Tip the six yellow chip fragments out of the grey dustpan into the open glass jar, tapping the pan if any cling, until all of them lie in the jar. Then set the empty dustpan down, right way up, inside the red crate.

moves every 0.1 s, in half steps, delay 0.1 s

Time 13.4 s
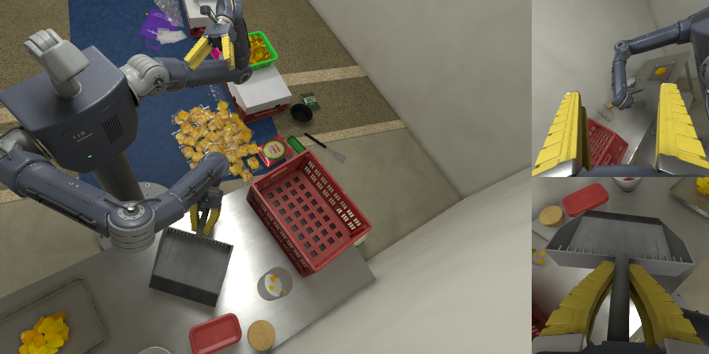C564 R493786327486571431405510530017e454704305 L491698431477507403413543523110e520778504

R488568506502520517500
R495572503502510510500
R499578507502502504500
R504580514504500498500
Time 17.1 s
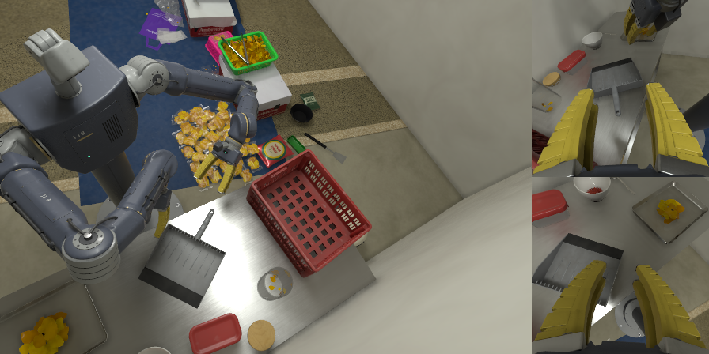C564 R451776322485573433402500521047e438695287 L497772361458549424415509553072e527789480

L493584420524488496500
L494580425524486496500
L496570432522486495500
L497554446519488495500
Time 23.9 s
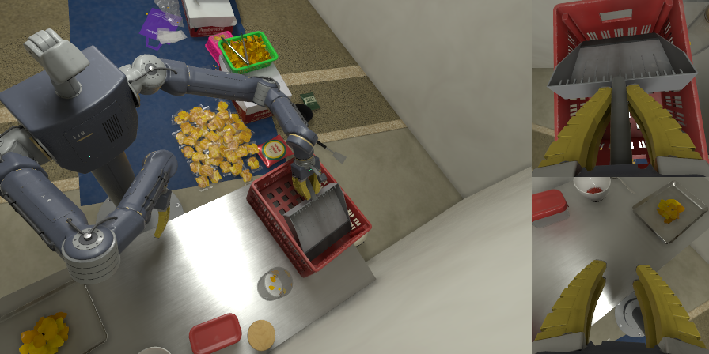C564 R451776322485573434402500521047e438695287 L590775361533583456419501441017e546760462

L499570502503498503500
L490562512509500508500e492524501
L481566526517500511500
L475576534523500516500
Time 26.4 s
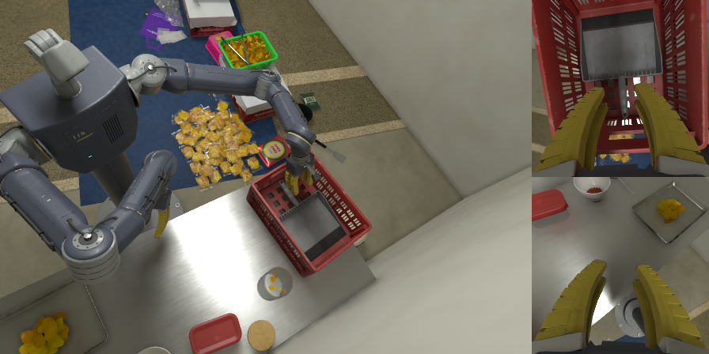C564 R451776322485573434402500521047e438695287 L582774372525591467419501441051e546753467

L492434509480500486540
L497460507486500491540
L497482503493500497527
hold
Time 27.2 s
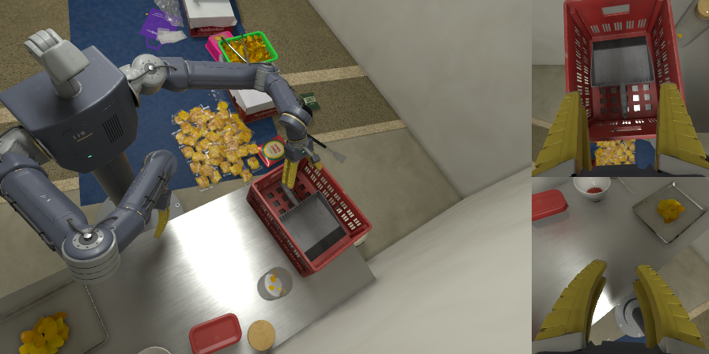C564 R451776322485573434402500521047e438695287 L581762373532584456419500441110e545751474

hold
hold
hold
hold
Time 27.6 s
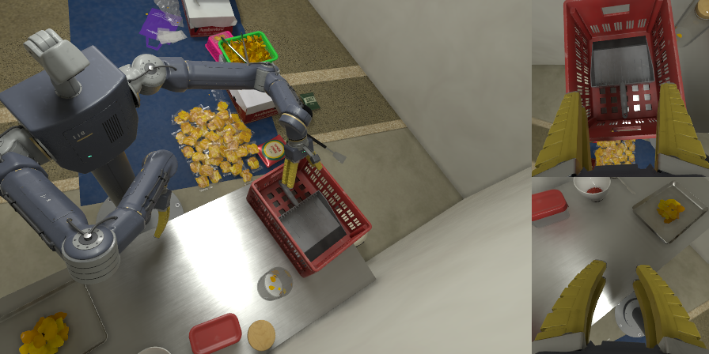C564 R451776322485573434402500521047e438695287 L581762373532584456419500441110e545751474

hold
hold
hold
hold
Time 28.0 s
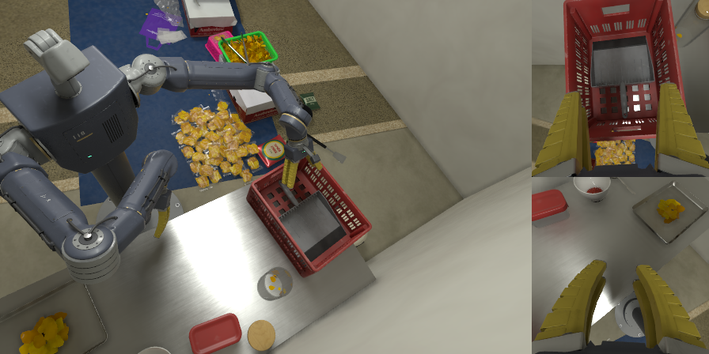C564 R451776322485573434402500521047e438695287 L581762373532584456419500441110e545751474

done
